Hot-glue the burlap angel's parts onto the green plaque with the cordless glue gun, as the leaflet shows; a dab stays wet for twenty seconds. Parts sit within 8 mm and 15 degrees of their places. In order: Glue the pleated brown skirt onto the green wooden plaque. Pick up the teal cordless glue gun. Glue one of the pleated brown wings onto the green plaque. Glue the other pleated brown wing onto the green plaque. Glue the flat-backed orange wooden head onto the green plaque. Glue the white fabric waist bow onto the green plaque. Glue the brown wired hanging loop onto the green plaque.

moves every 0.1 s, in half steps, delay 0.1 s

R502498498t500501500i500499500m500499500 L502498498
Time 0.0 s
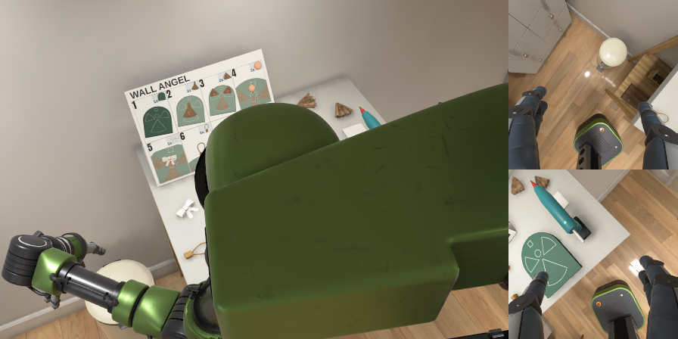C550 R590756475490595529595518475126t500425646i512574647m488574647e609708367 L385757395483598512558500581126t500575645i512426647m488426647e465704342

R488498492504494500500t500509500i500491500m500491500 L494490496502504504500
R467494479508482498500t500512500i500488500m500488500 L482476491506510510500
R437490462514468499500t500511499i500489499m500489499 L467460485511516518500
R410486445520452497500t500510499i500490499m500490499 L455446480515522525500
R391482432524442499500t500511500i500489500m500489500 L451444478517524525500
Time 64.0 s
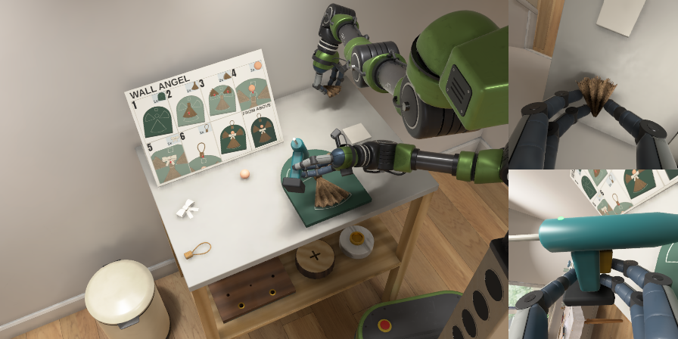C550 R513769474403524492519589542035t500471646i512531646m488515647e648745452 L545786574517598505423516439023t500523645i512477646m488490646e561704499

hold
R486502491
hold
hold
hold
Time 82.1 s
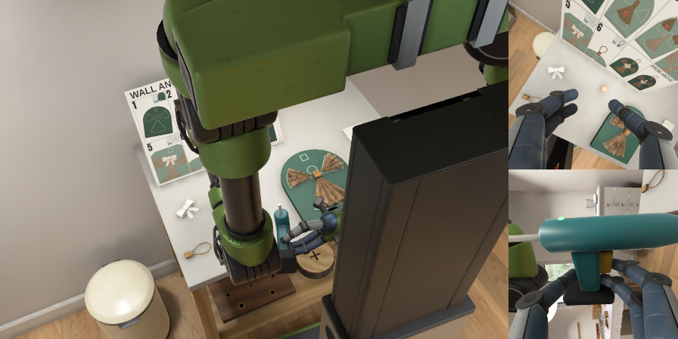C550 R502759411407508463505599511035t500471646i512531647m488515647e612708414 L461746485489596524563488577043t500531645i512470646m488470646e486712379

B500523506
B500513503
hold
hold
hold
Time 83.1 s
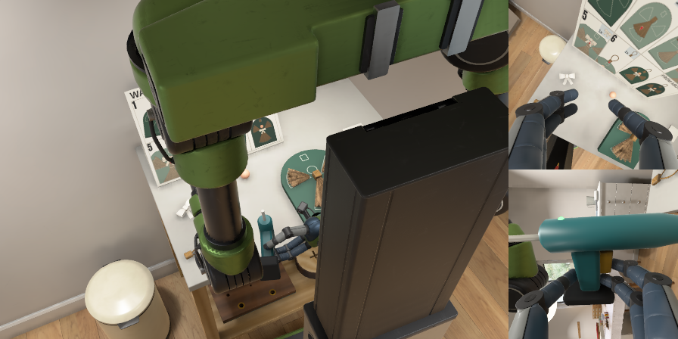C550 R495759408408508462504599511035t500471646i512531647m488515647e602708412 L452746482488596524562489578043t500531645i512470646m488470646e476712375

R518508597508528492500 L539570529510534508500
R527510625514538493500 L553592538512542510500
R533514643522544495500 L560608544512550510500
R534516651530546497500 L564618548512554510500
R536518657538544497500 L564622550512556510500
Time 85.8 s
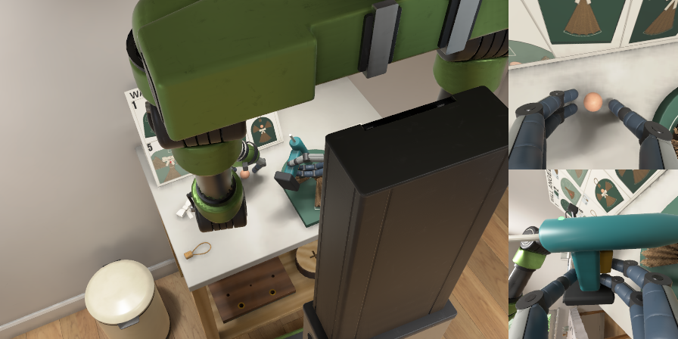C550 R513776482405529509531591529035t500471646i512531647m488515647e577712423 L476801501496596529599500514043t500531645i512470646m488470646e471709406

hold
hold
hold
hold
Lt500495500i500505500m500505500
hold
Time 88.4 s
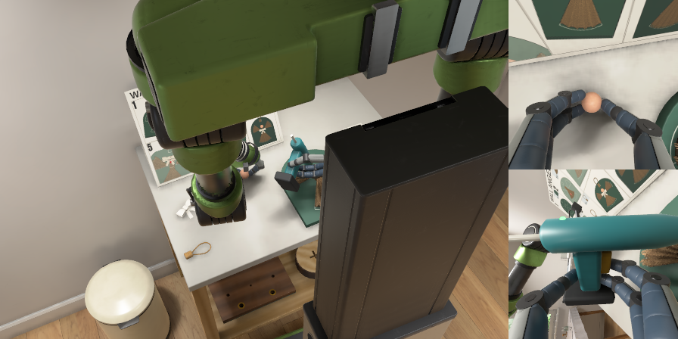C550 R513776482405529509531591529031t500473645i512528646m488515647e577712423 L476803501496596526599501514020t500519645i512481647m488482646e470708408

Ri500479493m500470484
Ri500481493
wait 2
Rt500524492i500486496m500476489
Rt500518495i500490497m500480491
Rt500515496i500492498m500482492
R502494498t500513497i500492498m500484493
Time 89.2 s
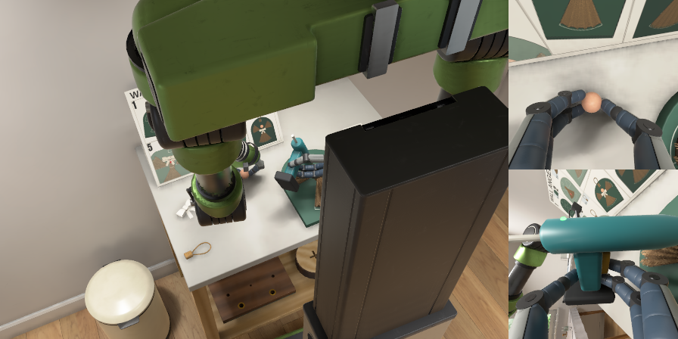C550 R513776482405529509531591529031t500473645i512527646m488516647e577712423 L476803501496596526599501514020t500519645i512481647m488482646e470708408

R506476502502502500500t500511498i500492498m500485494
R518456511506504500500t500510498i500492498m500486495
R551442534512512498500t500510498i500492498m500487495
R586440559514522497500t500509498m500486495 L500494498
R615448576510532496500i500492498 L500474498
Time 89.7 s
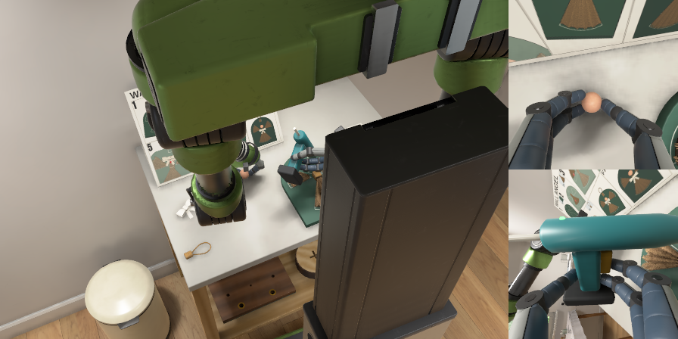C550 R517770485405529513532590531034t500472645i512530647m488515647e578712419 L476803501496596526599500514020t500519645i512481647m488482646e470708408

R631458587502538496500m500487495 L506450498
R641466591492540496500t500509498 L538434499508502498500
R643470593486540497500 L576428497514506495500
R643472591482540497500m500488495 L614434494520508493500
R635474587484540499500 L638442493522508491500
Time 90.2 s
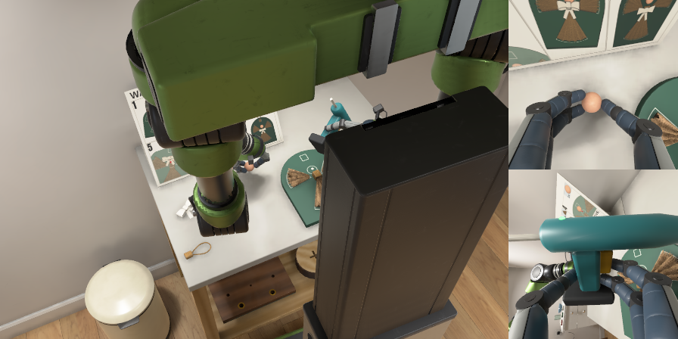C550 R543762503412533535541589520034t500471645i512531646m488515647e577712418 L482793501497595530599499513020t500519645i512481647m488482646e472710402

R617478575488534498500 L652458496518508491500t500494498i500507497m500505498
R592482558492526500500 L656474498514506493500t500493498i500508497m500506498
R559488536494518498500 L654488502508506494500
L648496504506506494500m500505499
L624504503
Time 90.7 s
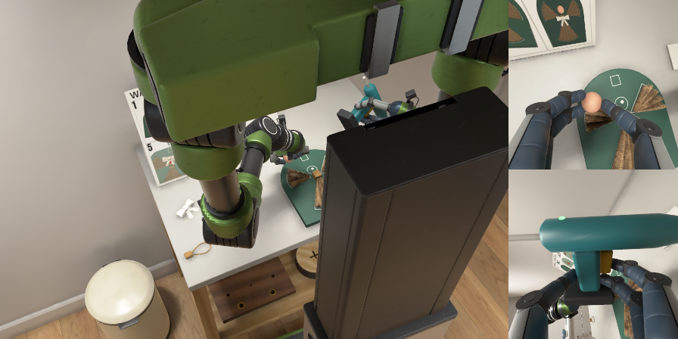C550 R562759516420536548544590505034t500471645i512531646m488515647e579712423 L512787501503592540599494508020t500519645i512481646m488482646e476711396

L596510498502504496500
R500496496502500500500 L558508498
hold
L510500496
R498498498
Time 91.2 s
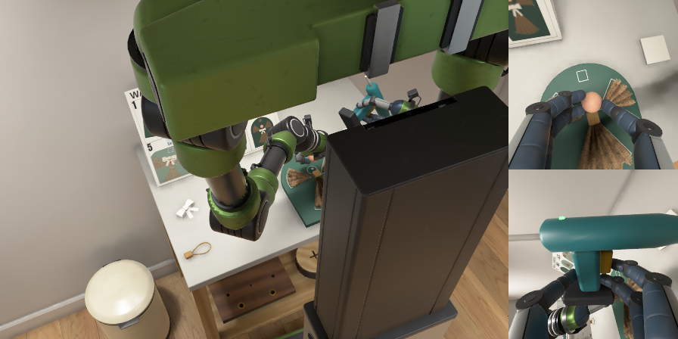C550 R563759516421537549544589505034t500471645i512531646m488515647e579712423 L527788502505591540600492506020t500519645i512481646m488482646e480710401

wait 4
R498496496 L498498498
hold
hold
hold
L498512498494502504500
L498524498488502506500
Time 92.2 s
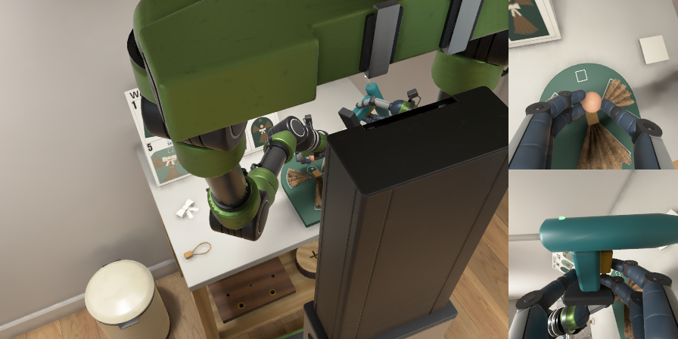C550 R563759516421537549544589505034t500471645i512531646m488515647e579712423 L527788502505591541599492506020t500519645i512481646m488482646e480710401

L498534500484502507500
L498538498484500507500
L498534500486500507500
L498530498486500507500
L498524498488502506500
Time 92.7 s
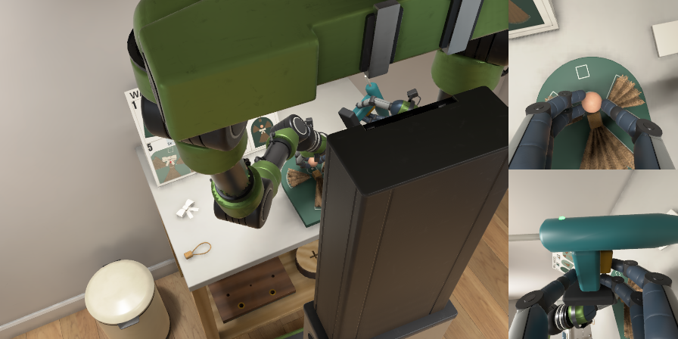C550 R563759516421537549544589505034t500471645i512531646m488515647e579712423 L527794502502595532600496505020t500519645i512481646m488482646e483708408

L498520496490502506500
L498514496
hold
hold
hold
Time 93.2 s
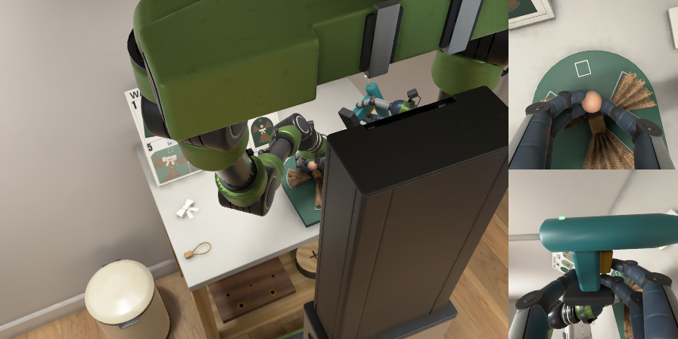C550 R563759516421537549544589505035t500471645i512531646m488515647e579712423 L527798502499597526600500505020t500519645i512481646m488482646e485706413

hold
Lt500497499i500504499m500503499
Lt500500501i500501500m500501500
Lt500501500i500498500m500498500
Lt500502500i500497500m500497500
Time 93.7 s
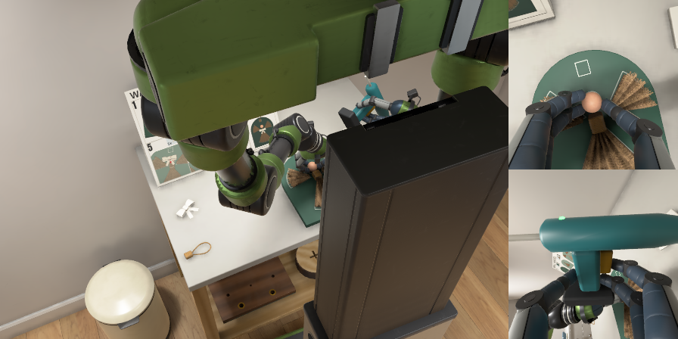C550 R563759516421537549544589505035t500471645i512531646m488515647e579712423 L527798502499597526600500505021t500520645i512481646m488482646e485706413

hold
Li500499500
Lt500501500m500499500
Li500501500
Lt500501500
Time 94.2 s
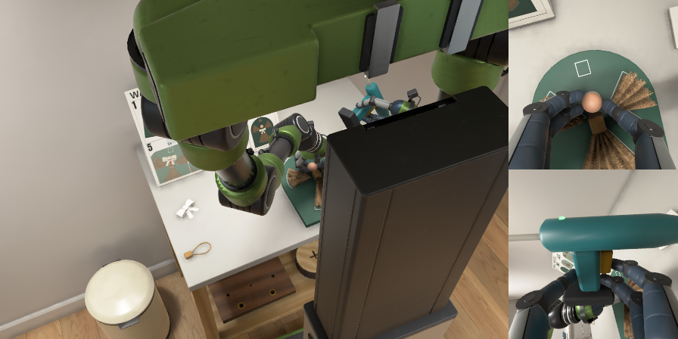C550 R563759516421537549544589505035t500471645i512531646m488515647e579712423 L527798502499597526600500505025t500521645i512478646m488479646e485706413

hold
Lt500502500
hold
hold
L498482498t500504500i500497500m500497500
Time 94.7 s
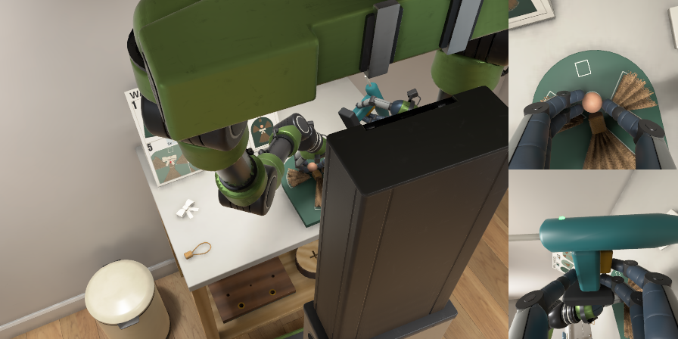C550 R563759516421537549544589505035t500471645i512531646m488515647e579712423 L527798502499597526600500505026t500522645i512479646m488479646e485706413

L496464498t500505500
L484444495i500498500m500498500
L464436491502504500500t500501500i500499500m500499500
L425448479506510502500i500499500
L387468468510516502500
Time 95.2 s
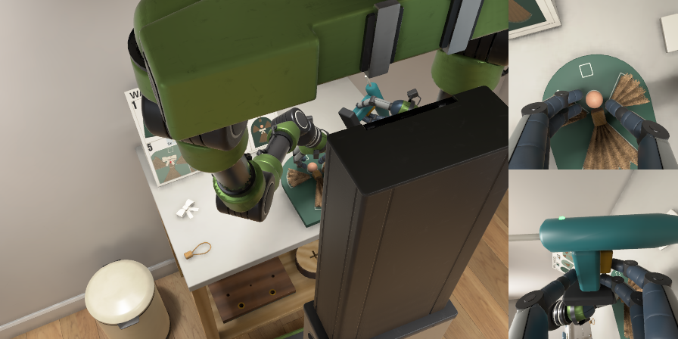C550 R563759516421536549544590505035t500471645i512531646m488515647e579712423 L525792502499597526600500504033t500526645i512477646m488476646e483707409

L359486459512520504500
L348496454512524504500
L346500452512526506500
L346504452510528508500
L346506452508528510500
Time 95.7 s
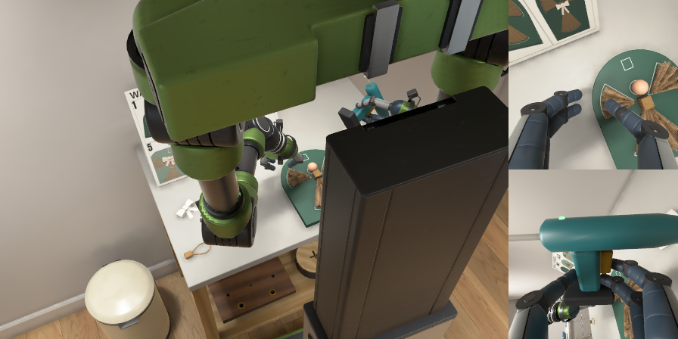C550 R563759516421536549544589505035t500471645i512531646m488515647e579712423 L500788495501594533600502491033t500526645i512476646m488476646e475711395

L346510454504530512500
L344512454499530514500
L344512456493530514500
L344512456489530514500
L343512458484530511500
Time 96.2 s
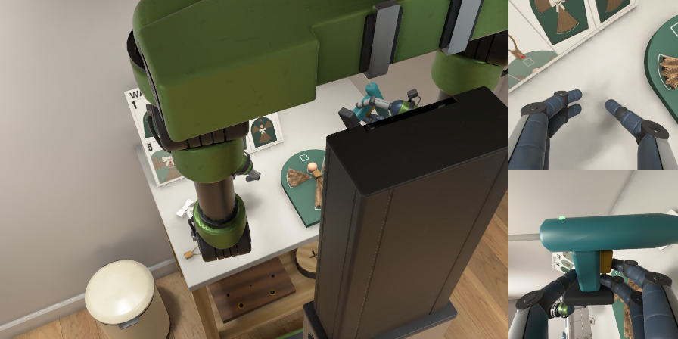C550 R563759516421536549544589505035t500471645i512531646m488515647e579712423 L470790486501593535595510471033t500526645i512476646m488476646e472712391

L347510458480528509500
L357506461478526507500
L379506463480520505500
L407506470482516505500
L441504480
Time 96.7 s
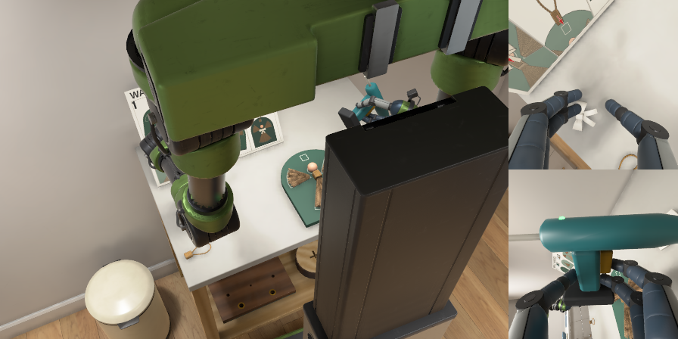C550 R563759516421537549544589505035t500471645i512531646m488515647e579712423 L442792478502597525588510453033t500526645i512476646m488476646e464710400

hold
hold
hold
hold
hold
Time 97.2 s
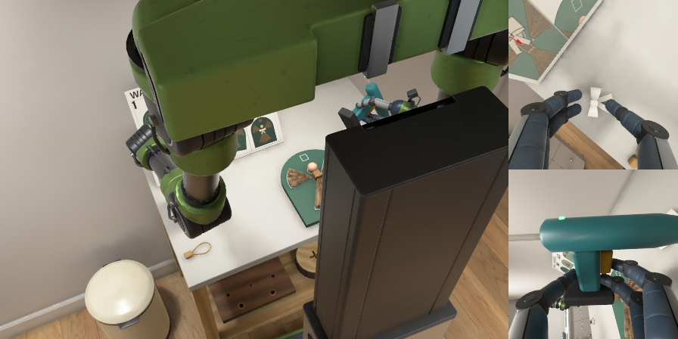C550 R563759516421537549544589505035t500471645i512531646m488515647e579712423 L434792476501598519585509449033t500526645i512476646m488476646e461708404

L500516502492500498500
L500534502484502493500
L500544502480502491500
L500546502478502491500
L500542502480502493500
L500534500484502493500
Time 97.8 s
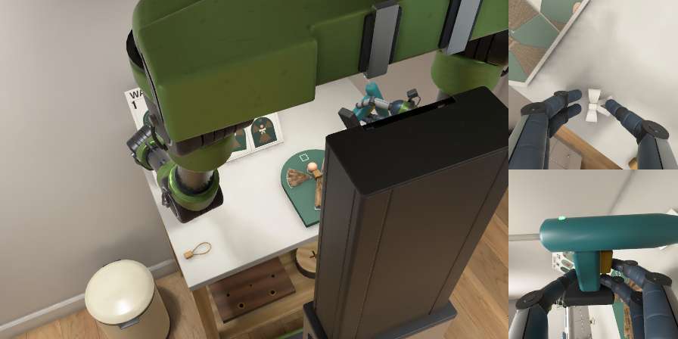C550 R563759516421537549544589505035t500471645i512531646m488515647e579712423 L434798476505599510585501448033t500526645i512476646m488476646e456705412

L500522498490500496500
L500510496494500498500
hold
hold
hold
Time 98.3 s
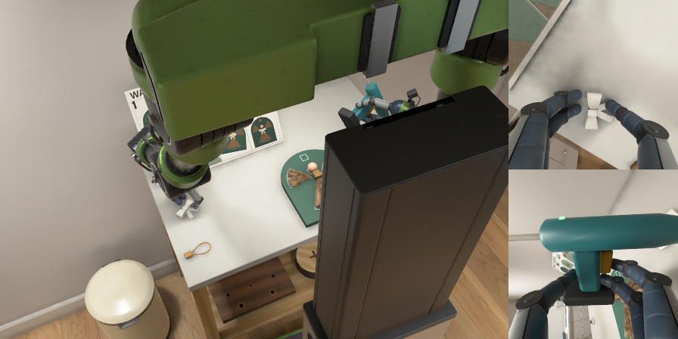C550 R563759516421537549544589505035t500471645i512531646m488515647e579712423 L434803476508600503585495447033t500526645i512476646m488476646e451700422

hold
Lt500497500i500504500m500504500
Lt500496500i500505500
Lm500505500
Lt500496500i500505500m500505500
Lt500496500i500505500m500505500
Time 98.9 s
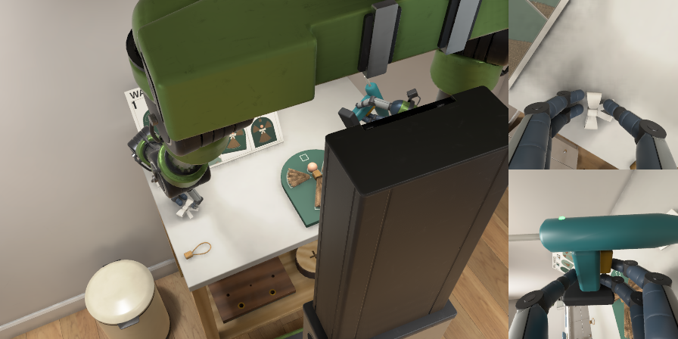C550 R563759516421537549544589505035t500471645i512531646m488515647e579712423 L434803476508600503585495447026t500523645i512480646m488480646e451700422

L502498498t500496500i500505500m500505500
Lt500496500i500505500m500505500
Lt500496500i500505500m500505500
Lt500501500i500501500m500505500
Lt500498499i500502499m500502499
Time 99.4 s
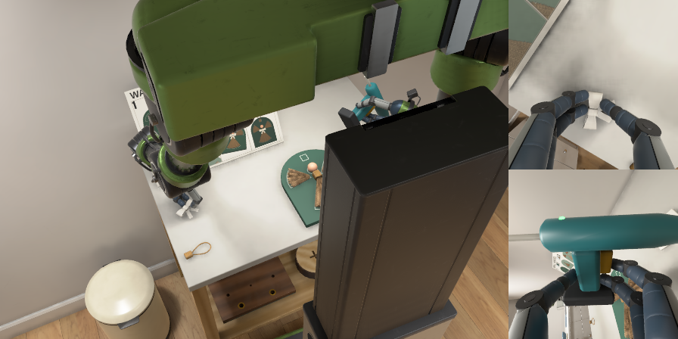C550 R563759516421537549544589505035t500471645i512531646m488515647e579712423 L435803477508600503585495447015t500518645i512486647m488486647e451700422

Lt500494498i500504498m500503498
Lt500491497i500506498m500504498
hold
Lt500493498
Lt500495499i500504499m500504499
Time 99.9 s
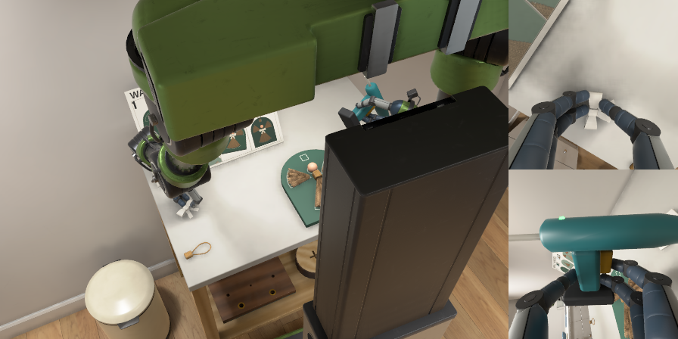C550 R563759516421537549544589505035t500471645i512531646m488515647e579712423 L435803476508600503585495447013t500517645i512486646m488487646e451700422

hold
Li500505498
hold
hold
R477500481502494498500 L500480498
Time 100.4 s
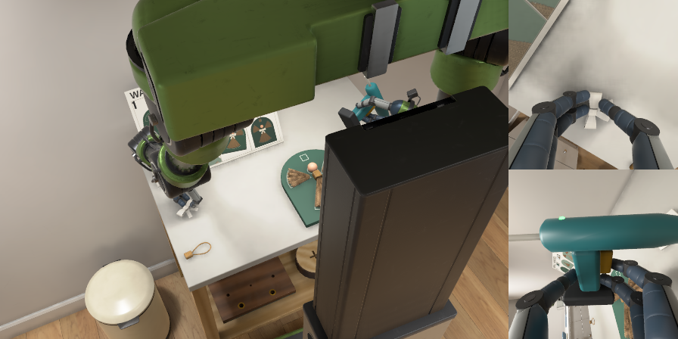C550 R563759516421537549544589505035t500471645i512531646m488515647e579712423 L435803476508600503585495447012t500516645i512487646m488487646e451700422

R449504462506486498500 L504462500
R414508435512478496500 L524440507502500500500
R389510416516472497500 L551428518506498500500
R372512403518466495500 L587430527512498502500
R366512399518464495500 L615438532516498505500t500494498i500505499m500505498
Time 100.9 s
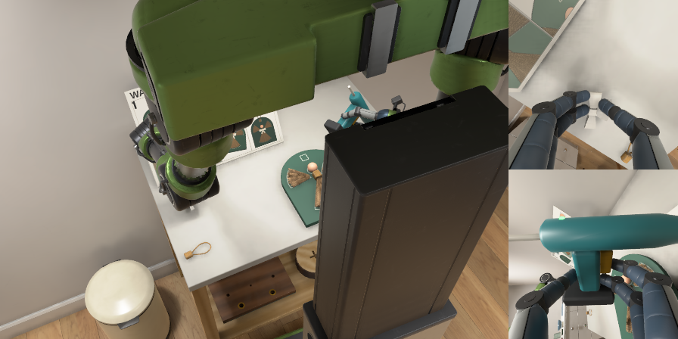C550 R550761507417536542545588515035t500471645i512531646m488515647e577712418 L439795478507600504585496448011t500516645i512487646m488488646e455703416

R366512399516462495500 L629450533518496507500t500493497i500506498m500506498
R372512403514462497500 L629458531518496505500
R389512416512466498500 L611468526514496505500t500493497i500506498m500506498
R412508433510472498500 L587476519510496502500
R446504456506482500500 L556486512
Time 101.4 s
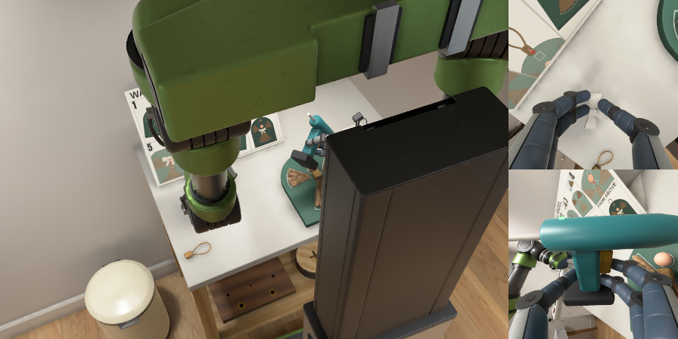C550 R525763488410535525542584534035t500471646i512531646m488515647e576711409 L462786485503599514586505450010t500515644i512488646m488488646e467709406

R471502477504490500500
hold
R498498496 L504498498502500498500
hold
hold
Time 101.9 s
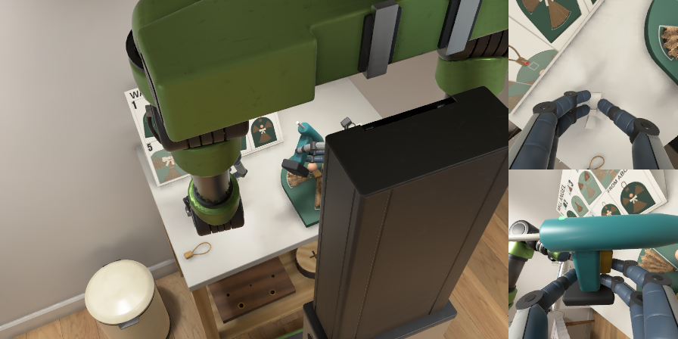C550 R519764484408534520540583538035t500471646i512531646m488515647e577711408 L467785486503599516587506451009t500515644i512488646m488488646e469709404

L500498498
hold
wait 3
B503496502
R502498498 B512488507
B523478513
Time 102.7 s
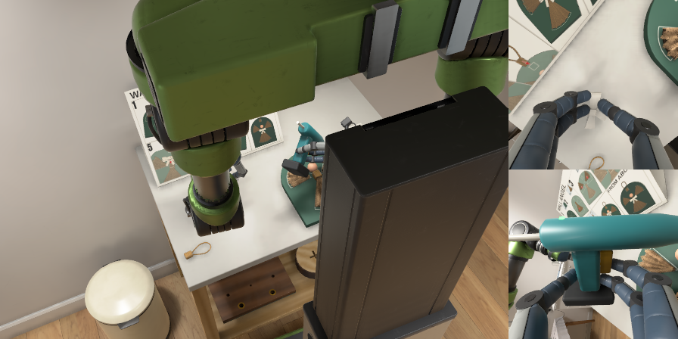C550 R519764484408534520540583539035t500471646i512531646m488515647e578711409 L467784486503599517587505451009t500515644i512488646m488489646e469709404

B531471517
B530471517
B523479512
B510491505
hold
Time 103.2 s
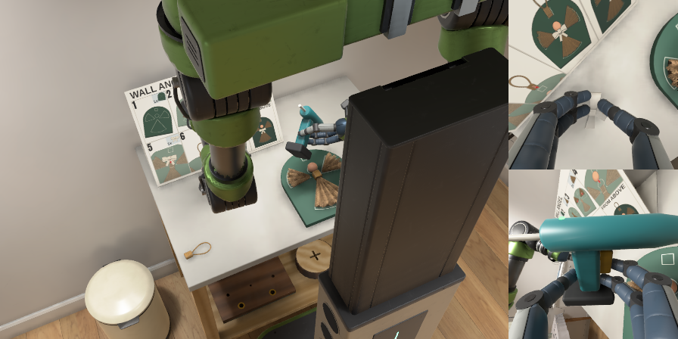C550 R522765502407534515537584540035t500471646i512531646m488515647e583711428 L469785502502599516589505455009t500515644i512488646m488489646e475709417

hold
hold
hold
hold
hold
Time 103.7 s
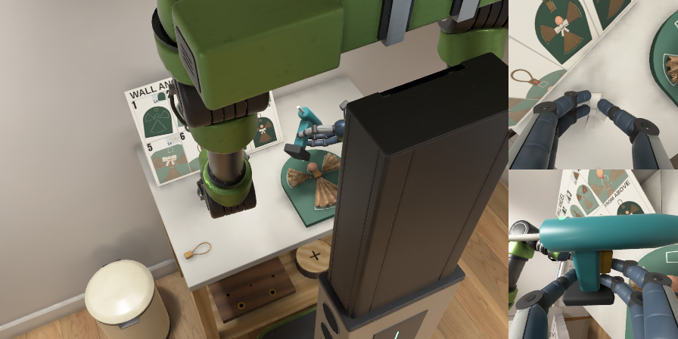C550 R521763498407535515538583541035t500471646i512531646m488515647e583711427 L468784498503598517589506456009t500515644i512489646m488489646e475709417

hold
hold
hold
hold
hold
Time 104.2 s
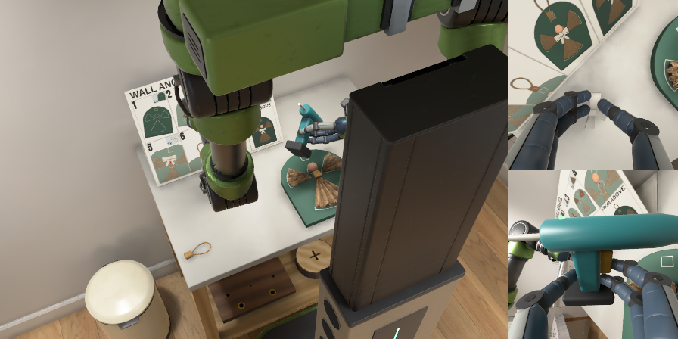C550 R522764501407534515537583540035t500471646i512531646m488515647e583711428 L469784500502599517589506455009t500515644i512489646m488489646e475709417

R500500502t500509498m500489496
R502500502
R488504490502504502500
R467508473502510506500
R440518450506516508500
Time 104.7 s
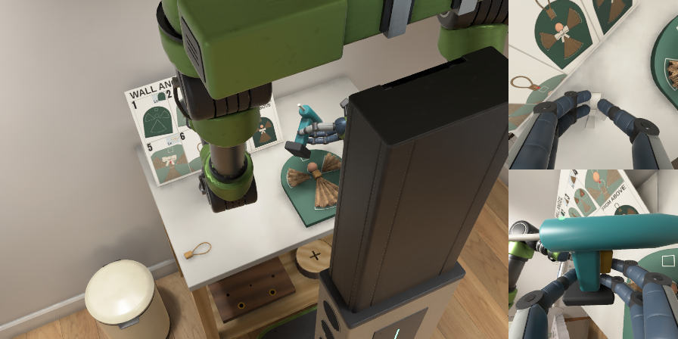C550 R521764501407534515537583540035t500471646i512531646m488515647e583711428 L469785500502599517589505455009t500515644i512489646m488489646e475709418

R417526429508524512500 L500498494
R419530407506524504500 Lt500495498m500506497
R440528388498524492500
R474520389491518482500
R504512406485514479500
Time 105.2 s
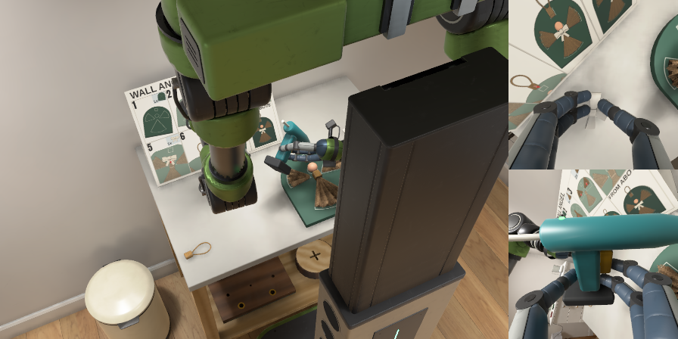C550 R507769488409530529540584538035t500471646i512531646m488515647e591709420 L468785500502599517589505455009t500515644i512489646m488489646e475709417

R518504437487508483500
R515500465
hold
hold
hold
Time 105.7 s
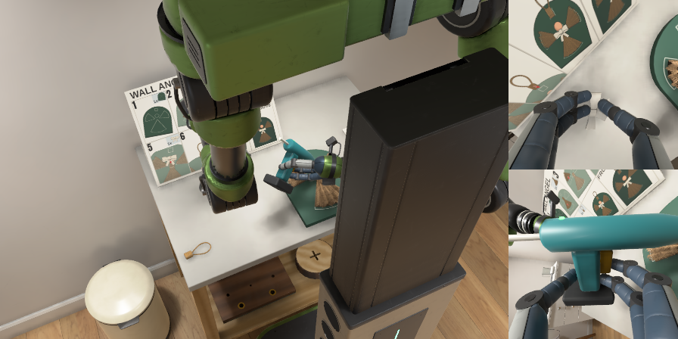C550 R509771476415541531550582529035t500471646i512531646m488515647e604705411 L469784500502599517589506455009t500515644i512489646m488490645e475709417

hold
R502498496
hold
R502498496500500500500
R500498496
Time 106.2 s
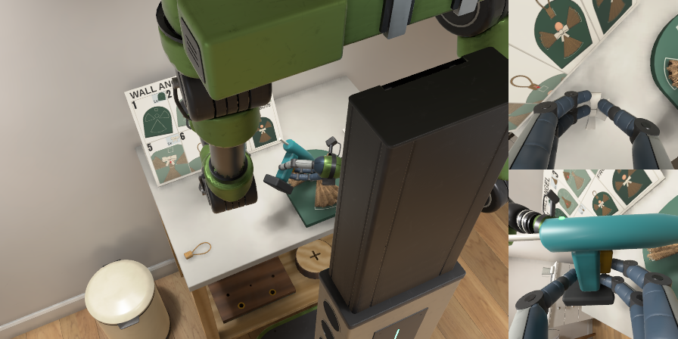C550 R509771476415542531550582529035t500471646i512531646m488515647e604705411 L469784500502599517589506455009t500515644i512489646m488490645e475709417

hold
hold
R500498496
hold
hold
hold
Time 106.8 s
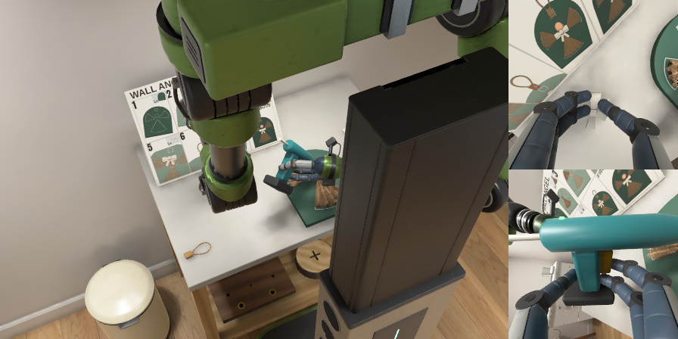C550 R508771475415542531550582528035t500471646i512531646m488515647e604705411 L469784500502599517589505455009t500515644i512489646m488490645e475709417

R500510498 Lt500494498i500505498m500504499
R500520498
R500526498
R500524498
hold
